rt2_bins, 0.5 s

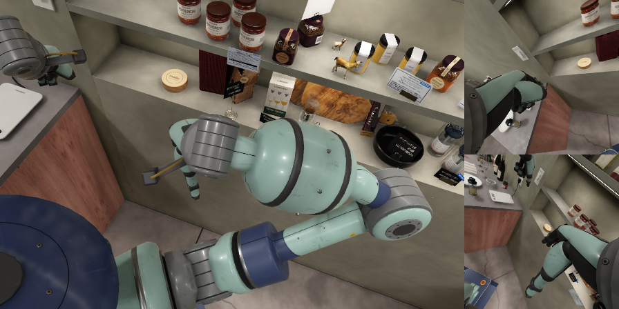R 215 -230 331, 0 0 -100, 100 0 0, 96, tips 15 -12 123, 21 106 124, 4 106 125, -13 107 122. L 452 -36 339, 0 0 -100, -100 0 0, 0, tips 33 -81 94, 28 -108 123, 5 -39 69, -10 -37 63. Camera -118 -163 863, 51 -24 -82, -32 -94 7

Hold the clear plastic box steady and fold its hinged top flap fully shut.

0 141 116 122 139 126 126 28 128 136 129 128 120 129 128 119 128 128 119 128 132 120 124 127 125 122 255 128 129 128 128 128 128 128 127 125 128 128 128
